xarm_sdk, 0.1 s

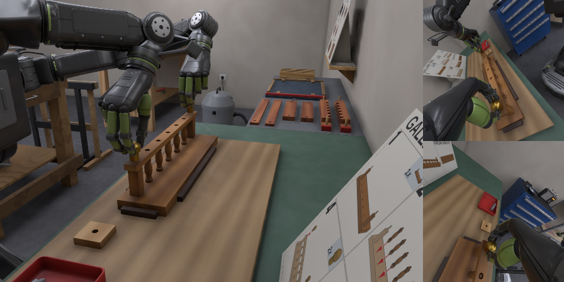R 530 -161 1005, 1 -1 -100, -31 -95 0, 19, tips 14 29 124, 24 63 125, 6 64 125, -10 43 56, -22 42 51. L 567 178 1005, 0 0 -100, 7 100 0, 19, tips 15 -30 124, 24 -64 125, 6 -64 124, -10 -43 56, -22 -42 51. Base. Camera 763 -737 1243, -14 92 -36, 99 15 0
right.set_servo_cartesian([530.1, -160.6, 1004.8, 179.9, -0.6, -18.3])
right.set_gripper_position(169)
right.move_thumb(13.9, 29.5, 124.1)
right.move_index(24.4, 62.9, 125.4)
right.move_middle(6.4, 64.3, 125.2)
right.move_ring(-10.0, 42.7, 56.0)
right.move_little(-21.8, 41.5, 50.8)
left.set_servo_cartesian([566.6, 178.0, 1004.8, -180.0, 0.2, 176.2])
left.set_gripper_position(170)
left.move_thumb(14.6, -29.6, 123.8)
left.move_index(24.2, -63.7, 125.4)
left.move_middle(5.7, -63.8, 124.5)
left.move_ring(-10.0, -43.2, 55.8)
left.move_little(-21.7, -41.6, 50.9)
base.move(0.0, 0.0, 0.0)

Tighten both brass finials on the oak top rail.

right.set_servo_cartesian([529.9, -160.1, 1003.7, 180.2, -0.1, -16.2])
right.set_gripper_position(48)
right.move_thumb(14.4, 30.9, 123.6)
right.move_index(23.9, 62.4, 124.8)
right.move_middle(6.4, 63.8, 124.7)
right.move_ring(-10.0, 41.6, 56.0)
right.move_little(-21.3, 41.4, 51.0)
left.set_servo_cartesian([566.6, 178.5, 1003.7, -179.9, 0.1, 177.9])
left.set_gripper_position(47)
left.move_thumb(15.1, -31.6, 123.4)
left.move_index(23.1, -63.7, 124.9)
left.move_middle(5.7, -63.4, 124.0)
left.move_ring(-10.0, -42.1, 55.8)
left.move_little(-21.0, -40.8, 51.5)
base.move(0.0, 0.1, 0.0)
